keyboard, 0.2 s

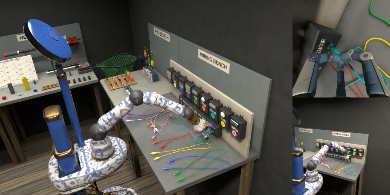R 302 1065 1350, 53 82 21, -77 57 -29, 0, tips 0 -8 132, 9 1 135, -7 2 135. Base. Camera 1930, -5 49 87, 99 10 0

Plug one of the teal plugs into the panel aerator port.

> d4 w1 x1
